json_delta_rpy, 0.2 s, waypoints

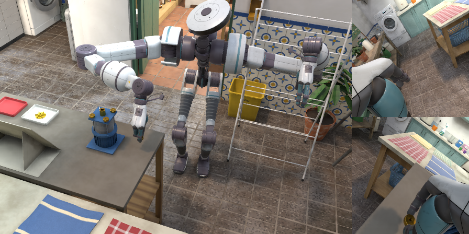R 688 -231 65, -1 -1 -100, 100 -6 0, 9, tips 19 37 153, 24 79 155, 9 55 79. L 416 527 258, 0 0 -100, -100 0 0, 119, tips 21 14 152, 30 -130 154, 6 -130 154. Base. Camera 1956 128 1253, -77 -11 -63, -17 98 4

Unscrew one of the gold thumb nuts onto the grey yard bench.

{"right": {"position": {"x": 0.2, "y": 0.8, "z": -35.8}, "rotation": {"roll": 0.2, "pitch": -0.2, "yaw": 0.1}, "grip": 0.00, "thumb": {"thumb_x": 2.0, "thumb_y": 12.5, "thumb_z": -3.1}, "index": {"index_x": 1.5, "index_y": -13.0, "index_z": -3.6}, "middle": {"middle_x": -0.1, "middle_y": -0.7, "middle_z": 0.3}}, "left": {"position": {"x": -0.2, "y": 0.1, "z": 0.1}}, "base": {"forward": -0.2, "left": 0.2, "turn_left": 0.0}}
